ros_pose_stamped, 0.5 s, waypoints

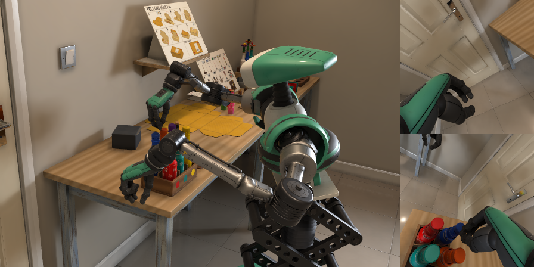R 523 -76 242, 0 0 -100, 76 64 0, 0, tips 15 44 123, 24 50 125, 7 49 125, -10 43 57, -22 42 51. L 552 379 193, 0 1 -100, -93 36 0, 13, tips 15 -33 124, 24 -61 125, 6 -61 125, -10 -40 66, -21 -40 59. Base. Camera 432 1471 822, -4 -93 -36, -100 2 5
right_pose: {position: {x: 0.5228, y: -0.0764, z: 0.2418}, orientation: {x: -0.421, y: -0.907, z: -0.001, w: 0.002}}
right_gripper: {position: 0.0000}
right_thumb: {thumb_x: 0.0154, thumb_y: 0.0441, thumb_z: 0.1234}
right_index: {index_x: 0.0239, index_y: 0.0499, index_z: 0.1253}
right_middle: {middle_x: 0.0065, middle_y: 0.0492, middle_z: 0.1249}
right_ring: {ring_x: -0.0099, ring_y: 0.0433, ring_z: 0.0566}
right_little: {little_x: -0.0219, little_y: 0.0416, little_z: 0.0513}
left_pose: {position: {x: 0.5521, y: 0.3787, z: 0.1929}, orientation: {x: -0.564, y: 0.826, z: 0.001, w: 0.004}}
left_gripper: {position: 0.0127}
left_thumb: {thumb_x: 0.0148, thumb_y: -0.0333, thumb_z: 0.1245}
left_index: {index_x: 0.0236, index_y: -0.0611, index_z: 0.1254}
left_middle: {middle_x: 0.0061, middle_y: -0.0609, middle_z: 0.1252}
left_ring: {ring_x: -0.0097, ring_y: -0.0401, ring_z: 0.0661}
left_little: {little_x: -0.0211, little_y: -0.0396, little_z: 0.0593}
base: {forward: 0.0000, left: 0.0000, turn_left: 0.000}

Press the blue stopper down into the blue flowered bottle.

right_pose: {position: {x: 0.5337, y: -0.0552, z: 0.2367}, orientation: {x: -0.422, y: -0.907, z: -0.002, w: 0.001}}
right_gripper: {position: 0.0006}
right_thumb: {thumb_x: 0.0154, thumb_y: 0.0460, thumb_z: 0.1224}
right_index: {index_x: 0.0231, index_y: 0.0486, index_z: 0.1243}
right_middle: {middle_x: 0.0055, middle_y: 0.0491, middle_z: 0.1237}
right_ring: {ring_x: -0.0109, ring_y: 0.0441, ring_z: 0.0540}
right_little: {little_x: -0.0219, little_y: 0.0426, little_z: 0.0492}
left_pose: {position: {x: 0.5524, y: 0.3786, z: 0.1921}, orientation: {x: -0.564, y: 0.826, z: 0.001, w: 0.003}}
left_thumb: {thumb_x: 0.0148, thumb_y: -0.0326, thumb_z: 0.1243}
left_middle: {middle_x: 0.0061, middle_y: -0.0611, middle_z: 0.1253}
left_ring: {ring_x: -0.0097, ring_y: -0.0401, ring_z: 0.0658}
left_little: {little_x: -0.0213, little_y: -0.0396, little_z: 0.0591}
base: {forward: 0.0002, left: 0.0000, turn_left: 0.000}
